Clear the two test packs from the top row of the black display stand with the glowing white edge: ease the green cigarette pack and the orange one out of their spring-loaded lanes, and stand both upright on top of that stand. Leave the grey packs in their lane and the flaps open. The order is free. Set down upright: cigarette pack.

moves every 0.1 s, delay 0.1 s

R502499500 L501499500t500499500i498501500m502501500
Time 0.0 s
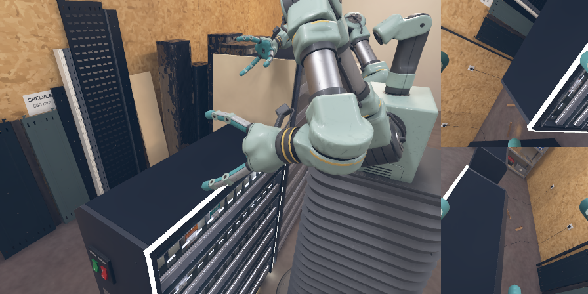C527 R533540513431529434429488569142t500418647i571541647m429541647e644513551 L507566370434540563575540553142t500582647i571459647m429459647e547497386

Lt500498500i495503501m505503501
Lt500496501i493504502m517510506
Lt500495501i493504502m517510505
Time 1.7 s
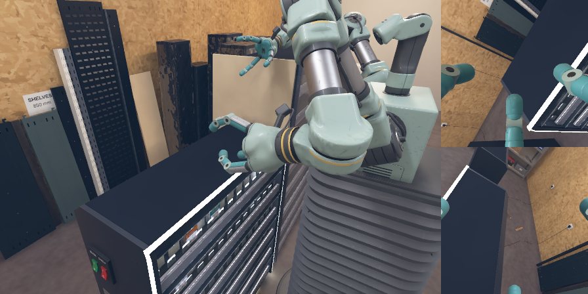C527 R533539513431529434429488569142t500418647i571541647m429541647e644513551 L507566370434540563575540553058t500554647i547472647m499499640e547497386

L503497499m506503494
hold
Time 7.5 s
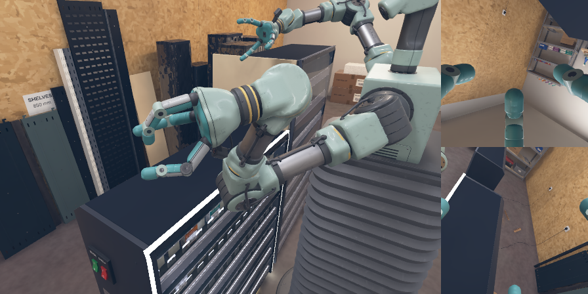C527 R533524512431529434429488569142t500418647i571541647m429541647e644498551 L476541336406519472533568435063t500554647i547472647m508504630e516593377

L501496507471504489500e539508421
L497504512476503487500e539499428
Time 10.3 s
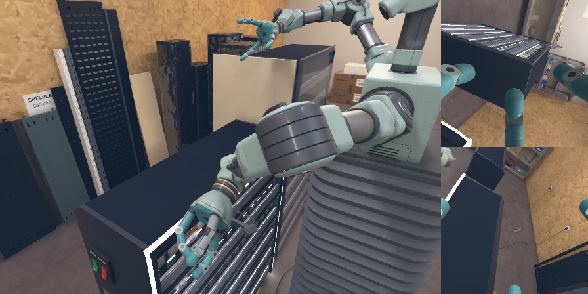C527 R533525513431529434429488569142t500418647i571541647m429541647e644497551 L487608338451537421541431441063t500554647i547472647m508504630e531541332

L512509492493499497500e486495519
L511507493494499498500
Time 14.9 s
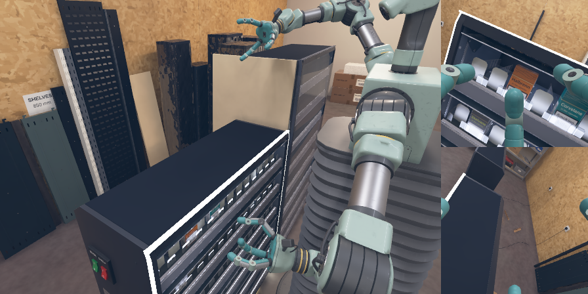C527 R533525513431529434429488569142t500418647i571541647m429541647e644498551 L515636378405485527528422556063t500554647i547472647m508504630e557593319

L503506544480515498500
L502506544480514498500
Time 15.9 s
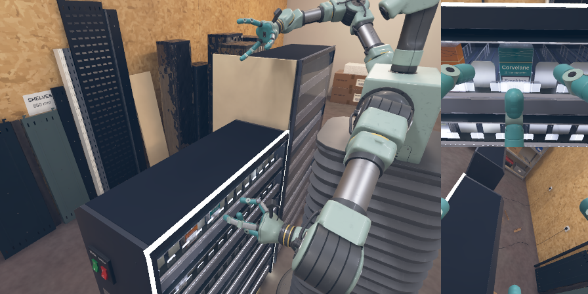C527 R533525513431529434429488569142t500418647i571541647m429541647e644498551 L517641407418508556545450573063t500554647i547472647m508504630e548591324

hold
hold
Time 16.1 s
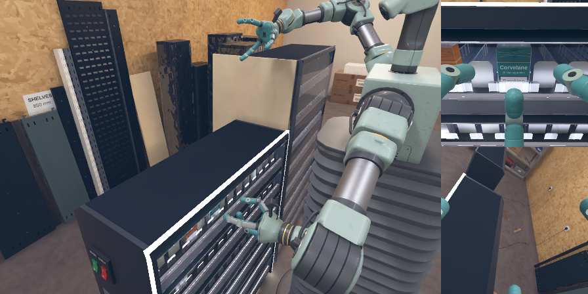C527 R533524513431529434429488569142t500418647i571541647m429541647e644498551 L517641408418508557546450573063t500554647i547472647m508504630e548591324

L498500502
L495501504
L490504508
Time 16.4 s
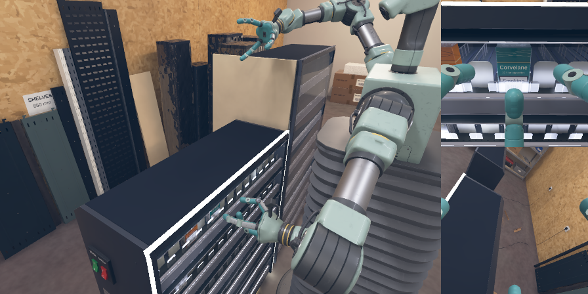C527 R533524513431529434429488569142t500418647i571541647m429541647e644498551 L517642408418508557546450573063t500554647i547472647m508504630e548591324

L485505511
L479506515499500500500
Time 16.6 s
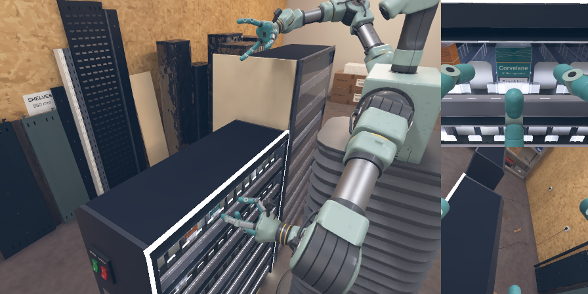C527 R533524513431529434429488569142t500418647i571541647m429541647e644498551 L515642409418508557546450573063t500554647i547472647m508504630e548592324

L475505517
L473503518e488506514
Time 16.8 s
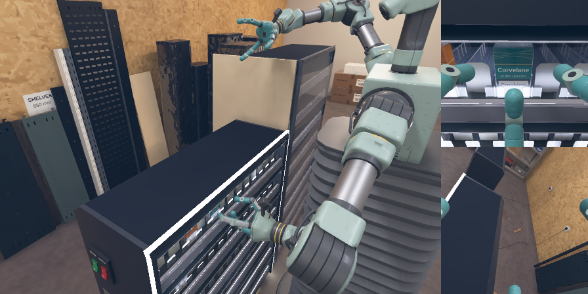C527 R533524513431529434429488569142t500418647i571541647m429541647e644498551 L511644411418508557546450574063t500554647i547472647m508504630e547593326

L474501518e487505514
L477500516
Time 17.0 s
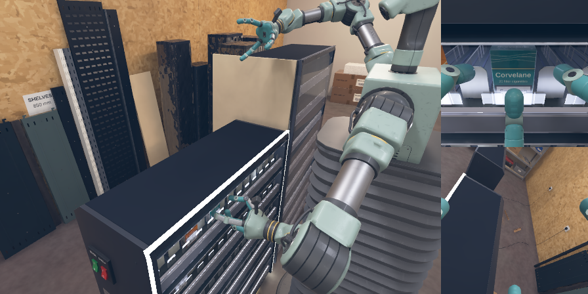C527 R533525513431529434429488569142t500418647i571541647m429541647e644498551 L507644415418509557546450574063t500554647i547472647m508504630e545594328

L482499513
L487499509
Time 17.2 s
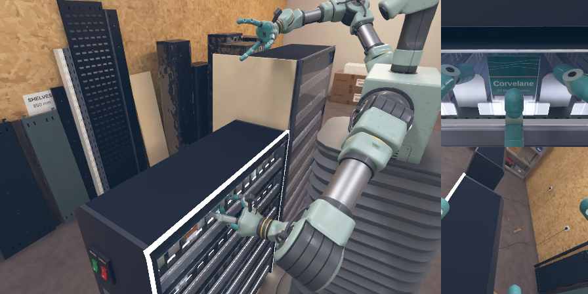C527 R533525513431529434429488569142t500418647i571541647m429541647e644498551 L502645418418509557546450574063t500554647i547472647m508504630e543595330

L492498506
hold
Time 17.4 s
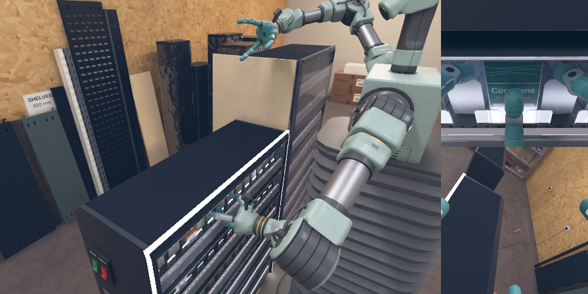C527 R533525513431529434429488569142t500418647i571541647m429541647e644498551 L501645419418509557546450574063t500554647i547472647m508504630e542595331

hold
hold
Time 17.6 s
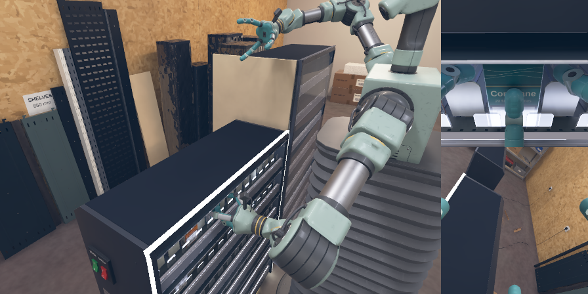C527 R533524513431529434429488569142t500418647i571541647m429541647e644498551 L500645419418509557546450574063t500554647i547472647m508504630e542596331

hold
Lt500484500i486508500
Li488507501
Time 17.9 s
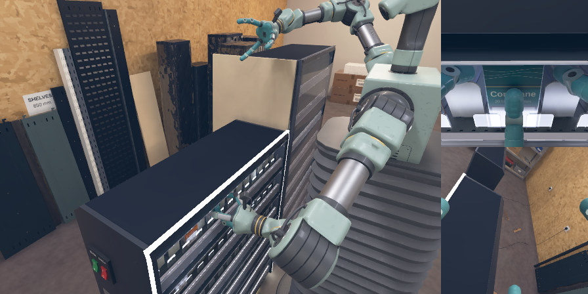C527 R533524513431529434429488569142t500418647i571541647m429541647e644498551 L500645419418509557546450574062t500554647i547473647m508504630e542596331

Lt500486500i488507501
Li489506500
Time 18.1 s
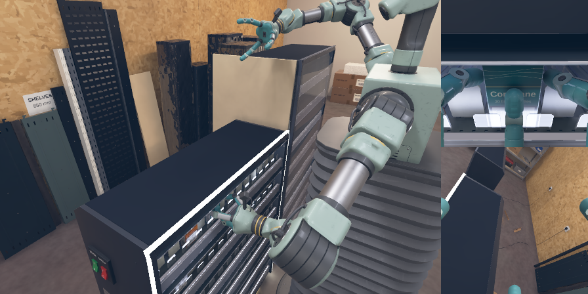C527 R533524513431529434429488569142t500418647i571541647m429541647e644498551 L500645419418509557546450574046t500541647i537478647m508504630e542596331

L500499500i489507500
Lt500498499i489507499
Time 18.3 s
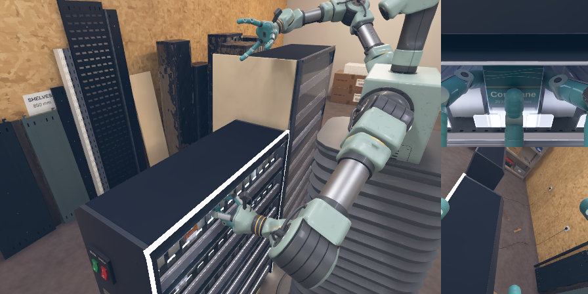C527 R533524513431529434429488569142t500418647i571541647m429541647e644498551 L500644419418509557546450574042t500539647i534480648m508504630e542596331

Lt500496498
L501499501t500495498
Lt500493498
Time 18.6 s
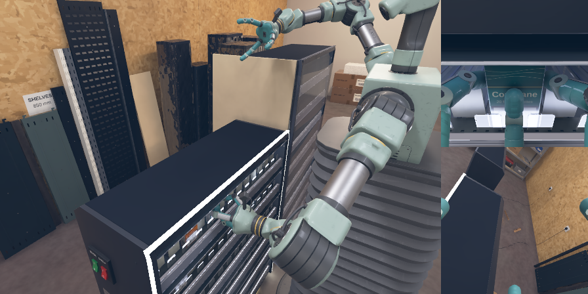C527 R533524513431529434429488569142t500418647i571541647m429541647e644498551 L500645419418509557546451574041t500539646i532481649m509504630e542595331

Lt500492499
Lt500491498m499501501
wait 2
L501499500501500501500
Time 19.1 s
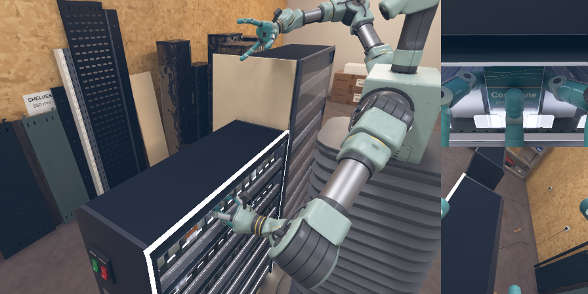C527 R533524513431529434429488569142t500418647i571541647m429541647e644498551 L500644419418509557546451574041t500537646i532480649m508505630e542596331

L502498499503500503500
L502497499505499507500
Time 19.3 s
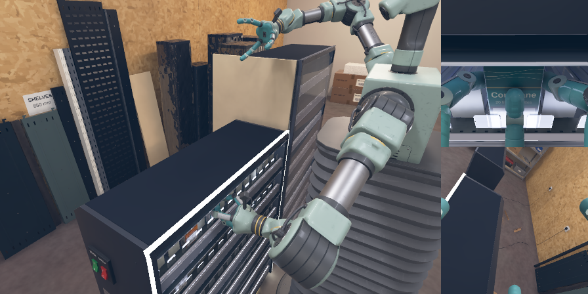C527 R533524513431529434429488569142t500418647i571541647m429541647e644498551 L500644419418508557546450574041t500537646i532480649m508505630e542596331

L503496498508499511500
L505496497510500515500
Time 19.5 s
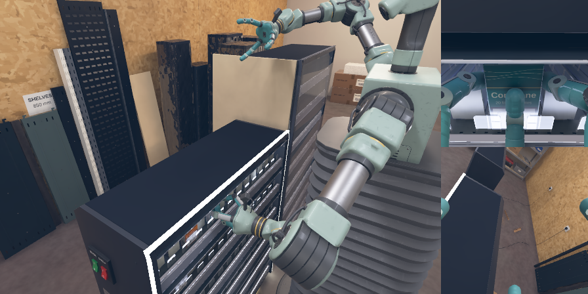C527 R532525513431529434429488569142t500418647i571541647m429541647e644498551 L500644419417504556547450573040t500537646i532479649m508505630e542597332

L506496496512500518500
L507498496513500520500
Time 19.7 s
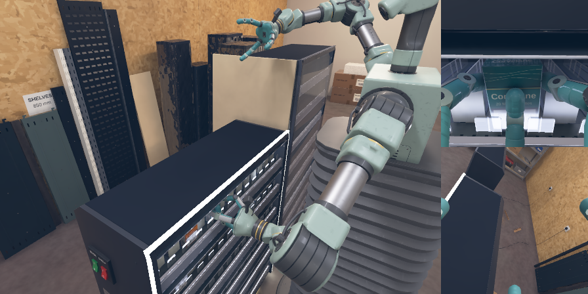C527 R532525513431529434429488569142t500418647i571541647m429541647e644498551 L500643419417494556551450570040t500537646i530478649m508506630e543600333

L507499496513500520500
L507500497513500521500
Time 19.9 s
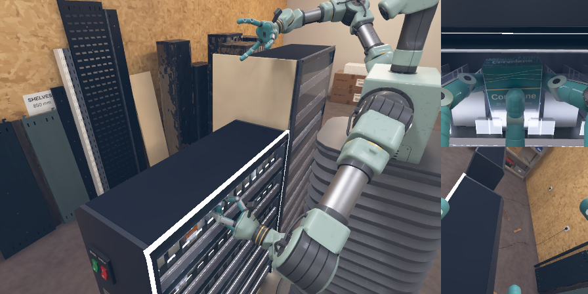C527 R533524513431529434429488569142t500418647i571541647m429541647e644498551 L501643418419481555557451566040t500537646i530478649m508506630e545604335

L507501497513500520500
L507502497513500520500t500501501m500498501
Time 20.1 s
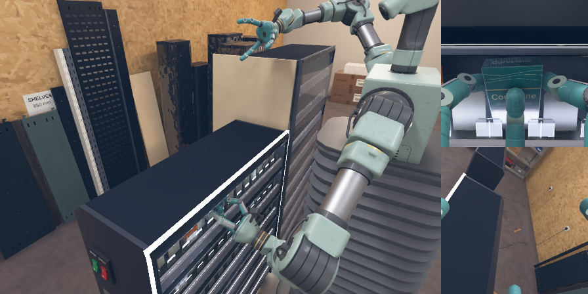C527 R533524513431529434429488569142t500418647i571541647m429541647e644498551 L502643417422468553562453563040t500537646i530478649m509506630e547609337

L507502497513500520500t500502501m498497501
L507501496513500519500t500502501m497496502
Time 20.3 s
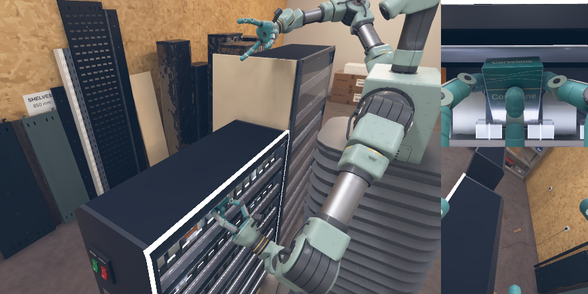C527 R533524513431529434429488569142t500418647i571541647m429541647e644498551 L503643416426456550567455559042t500538647i531479649m510506629e550615340

L508498495512500517500t500499500m495495504
L511494493509500514500t500496500m492494506
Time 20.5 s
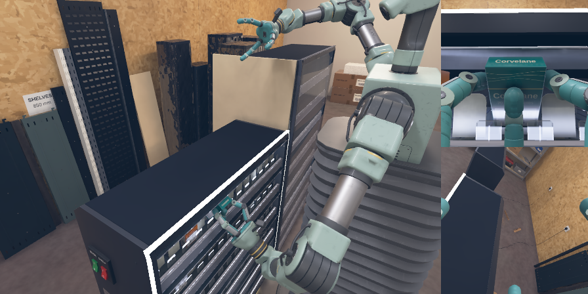C527 R533524513431529434429488569142t500418647i571541647m429541647e644498551 L505643416431445547572458556042t500540647i530481649m510505629e552620344

L513489491507500510500t500493499m492495507
L516483485503500505500
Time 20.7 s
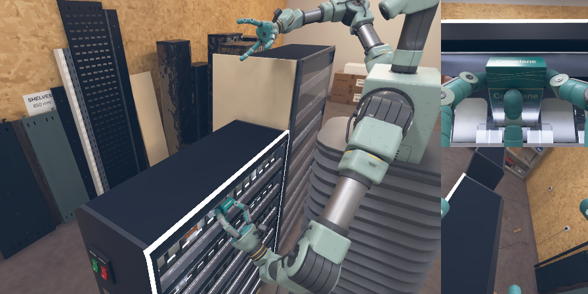C527 R532525513431529434429488569142t500418647i571541647m429541647e644498551 L507641414437436544575462553039t500540648i530480649m506502631e555624346

L518477479500500499500e499479475
L518470471496499494500t500496498m505506496e494463461
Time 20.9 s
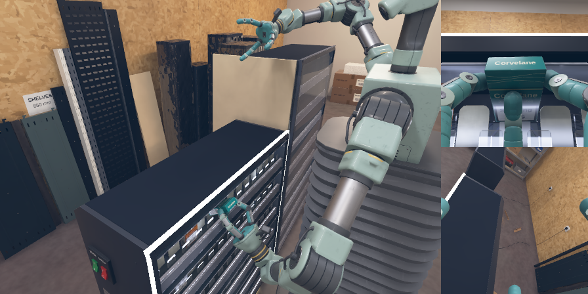C527 R532525513431529434429488569142t500418647i571541647m429541647e644498551 L509639412437435543576462553037t500540648i530480649m504501633e556623345

L516465465493500490500t500494497m507508494
L511459463491500487500t500492496m507509494
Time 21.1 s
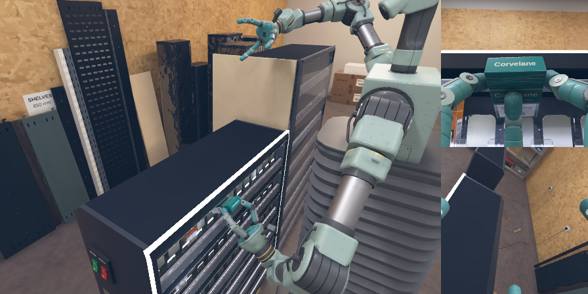C527 R533524513431529434429488569142t500418647i571541647m429541647e644498551 L512635408435438544574460554039t500540647i530480649m506503632e555618339

L506454465490500485500t500490496m506506495
L501447469488500483500t500489497m500499500
